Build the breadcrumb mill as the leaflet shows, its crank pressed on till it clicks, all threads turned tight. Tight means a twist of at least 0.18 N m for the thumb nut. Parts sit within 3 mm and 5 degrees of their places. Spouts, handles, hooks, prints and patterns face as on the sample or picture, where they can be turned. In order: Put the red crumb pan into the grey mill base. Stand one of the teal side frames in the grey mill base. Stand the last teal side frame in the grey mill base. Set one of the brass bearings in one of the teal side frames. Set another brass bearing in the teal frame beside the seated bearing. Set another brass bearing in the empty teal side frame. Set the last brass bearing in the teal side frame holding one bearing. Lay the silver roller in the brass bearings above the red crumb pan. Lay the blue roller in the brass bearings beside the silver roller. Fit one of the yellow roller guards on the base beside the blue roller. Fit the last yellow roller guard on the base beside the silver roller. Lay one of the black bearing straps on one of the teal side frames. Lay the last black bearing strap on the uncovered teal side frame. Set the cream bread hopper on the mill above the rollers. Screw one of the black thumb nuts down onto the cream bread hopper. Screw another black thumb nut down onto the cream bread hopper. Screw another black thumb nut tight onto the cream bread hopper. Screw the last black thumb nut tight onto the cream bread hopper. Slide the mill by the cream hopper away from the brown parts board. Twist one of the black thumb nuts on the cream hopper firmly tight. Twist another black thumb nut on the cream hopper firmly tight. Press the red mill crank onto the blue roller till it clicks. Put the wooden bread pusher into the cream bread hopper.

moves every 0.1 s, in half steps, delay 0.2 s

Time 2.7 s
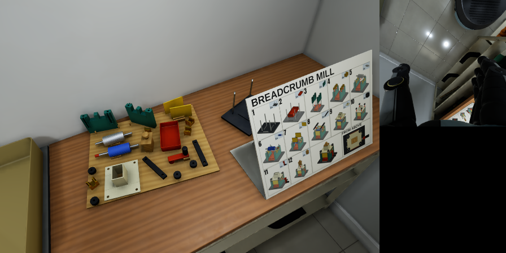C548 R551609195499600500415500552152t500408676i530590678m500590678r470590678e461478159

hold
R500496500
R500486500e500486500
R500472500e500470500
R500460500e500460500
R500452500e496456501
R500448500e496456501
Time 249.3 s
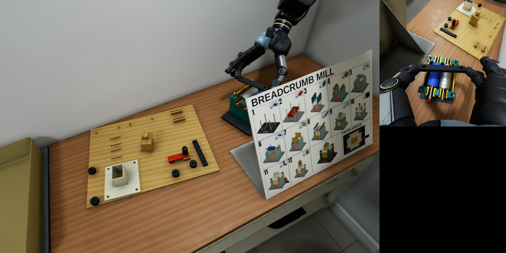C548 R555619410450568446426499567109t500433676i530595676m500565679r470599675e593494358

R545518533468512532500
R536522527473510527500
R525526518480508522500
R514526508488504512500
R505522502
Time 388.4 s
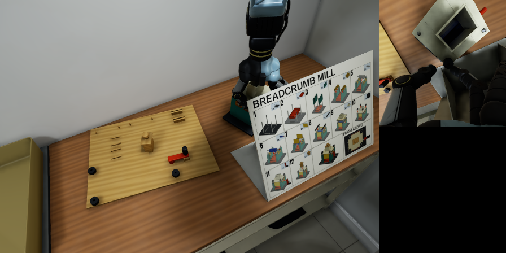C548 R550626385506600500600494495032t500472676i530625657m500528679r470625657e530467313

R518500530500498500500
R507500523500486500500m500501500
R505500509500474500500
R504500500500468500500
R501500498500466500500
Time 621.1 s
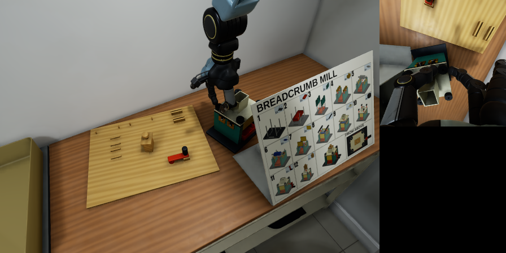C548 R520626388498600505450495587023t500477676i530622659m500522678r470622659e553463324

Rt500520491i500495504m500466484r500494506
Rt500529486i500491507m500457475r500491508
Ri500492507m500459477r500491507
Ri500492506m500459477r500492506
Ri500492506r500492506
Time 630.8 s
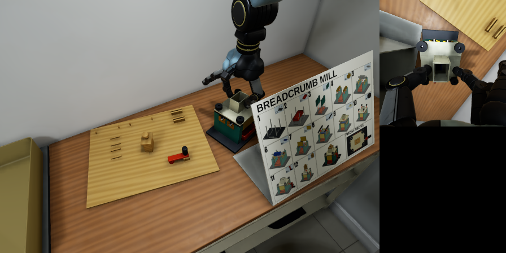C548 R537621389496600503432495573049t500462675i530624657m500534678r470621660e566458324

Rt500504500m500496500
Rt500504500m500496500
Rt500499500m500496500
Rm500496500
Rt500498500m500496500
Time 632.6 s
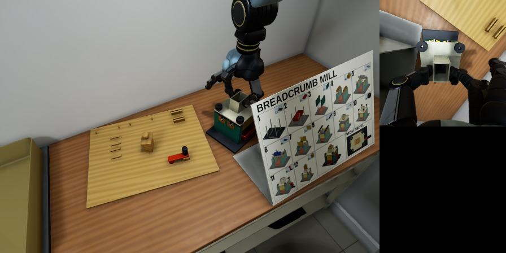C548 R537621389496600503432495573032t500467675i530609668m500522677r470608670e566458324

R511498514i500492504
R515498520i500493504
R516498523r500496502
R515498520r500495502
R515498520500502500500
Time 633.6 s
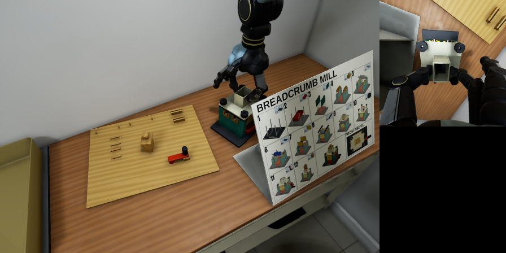C548 R542621396496600503432495574032t500467675i530595676m500522677r470596676e570460328

R516498522
R516498522
R515498520
R515498520
R515498520
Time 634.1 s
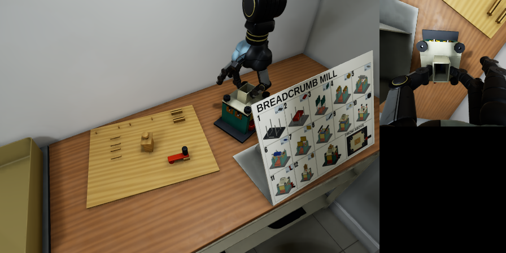C548 R546621401496600503432495573032t500467675i530595677m500522677r470595676e572462331

R517498521500502500500
R515498520
R515498520
R514498522
R514498522
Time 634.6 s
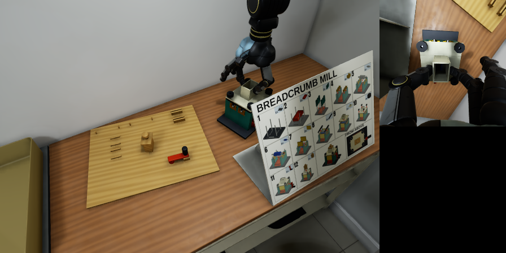C548 R549621405496600502433496574032t500467675i530595677m500522677r470595676e574463332

R513498519
R512498516
R509498510
R506498507
hold
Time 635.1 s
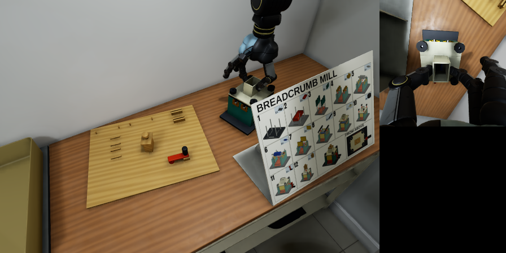C548 R552621409496600502433495574032t500467675i530595677m500522677r470595676e576465334

hold
hold
hold
R500500500
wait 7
Rt500517495m500475490
Rt500505499m500492498
R501498503t500499500m500500501
Rm500501500
hold
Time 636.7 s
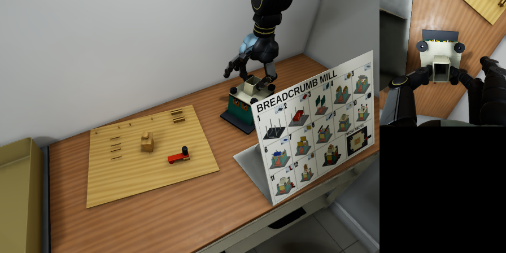C548 R552621410496600503433495574033t500467675i530595677m500523678r470595676e576465335

R502500501t500500499m500501499
Rt500498499m500503499
Rt500496500m500504500
Rm500503500
Rt500498500i500507497m500503500r500507497
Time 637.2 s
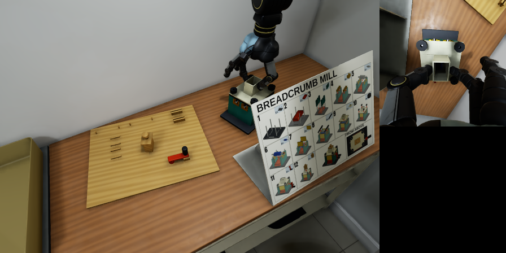C548 R553621410496600503433495574040t500463675i530595677m500526677r470595676e576465335

Ri500517491m500505500r500517491
Rt500501500i500521487r500523486
Rt500502501i500518487r500520486
Rt500503501i500514489r500513490
R500498500i500509492m500501500r500508493
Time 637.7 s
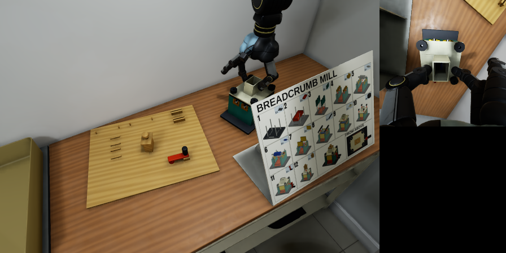C548 R552621410496600503433495574047t500462675i530612667m500532678r470613667e576465335

R500490500i500506495r500505496
R500478500
R503460499500504500500
R507450499500508500500
R515456500500518500500
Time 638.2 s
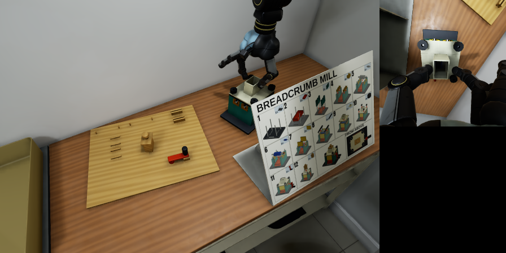C548 R553616410496600503434495575045t500464676i530624657m500533678r470624657e576463332

R524470500500528500500
R535488500501540498500
R540502498501548498500
R544514500500554500500
R546520500500554500500
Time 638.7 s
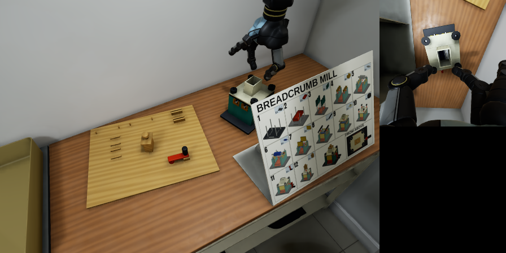C548 R559610410498600504454495589045t500464676i530624657m500533678r470624657e576459327

R541526501501546498500
R531526498501538498500
R522526499501528498500
R515524500501518498500
R506520501
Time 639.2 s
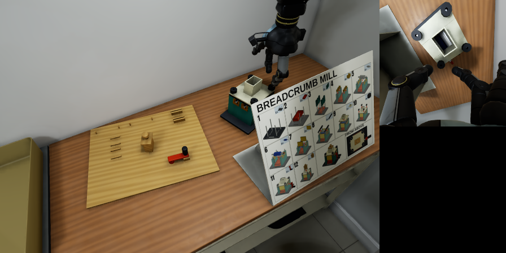C548 R569616410500600505496495600045t500464676i530624657m500533678r470624657e574460329

R502514501500502500500
hold
hold
hold
hold
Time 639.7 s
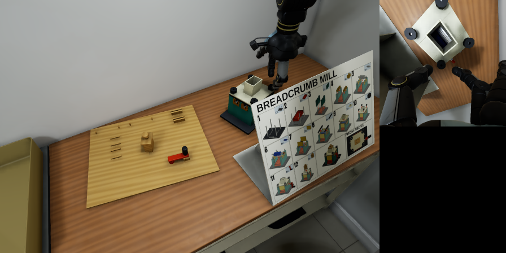C548 R571619410501600505502495600045t500464676i530624657m500533678r470624657e572463331

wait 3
R501508498t500503500m500499500
R501518498502500501500t500505500m500496500
R501524498t500505500
R500524500t500505500m500496500
R498520499499500502500t500503499
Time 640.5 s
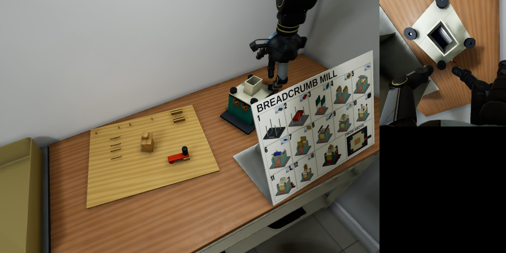C548 R571622410500600506502494600040t500467676i530624657m500531678r470624657e573464333

R499516497t500510497i500496504m500486496r500496503
R503508499t500501500i500501500m500498500r500500499
Rt500506499i500498502m500492498r500499501
R500500500t500497501i500502498m500505502r500503497
hold
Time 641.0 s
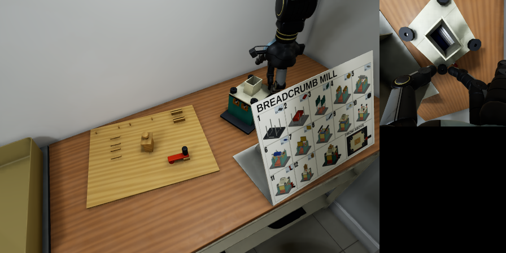C548 R571626410500600505502495600024t500474675i530623658m500522676r470622659e573466335

Rt500498501m500502502
Rt500499501i500502498m500497501
hold
Rt500499500m500495500
Rm500494500
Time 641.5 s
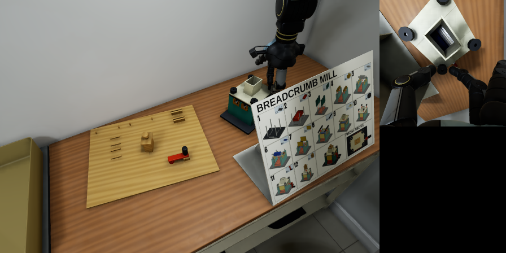C548 R571626410500600505502495600029t500472676i530622659m500524678r470624657e573466335

Rm500494500
Rt500507498m500491496r500499501
Rt500518494i500499500m500475488r500497503
Rt500528489i500496504m500461478r500495505
Rt500528488i500493506m500458475r500492506
Ri500493505m500457475r500492506
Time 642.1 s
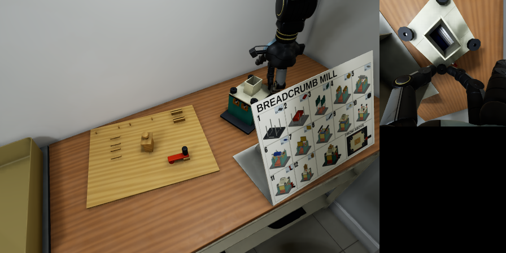C548 R571626410500600505502495600020t500475675i530619662m500518678r470623658e573466335

Rt500527488i500493505r500492506
Ri500493505r500492505
Ri500493505r500492505
Rr500492505
R500498500500504500500i500498501r500492505
